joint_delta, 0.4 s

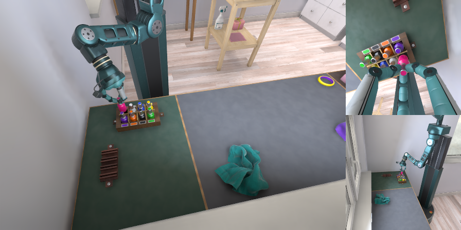R joints 82 7 99 41 -104 98, 196 -324 127, 0 -1 -100, -98 -19 0, 10, tips 0 -14 151, 12 7 152, -10 6 152. Torso joints 798. Base. Camera 689 -418 622, -47 36 -80, 61 79 -1

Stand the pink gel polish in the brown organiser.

R501495463494531471511t500524485i469482474m531483474 B500500500
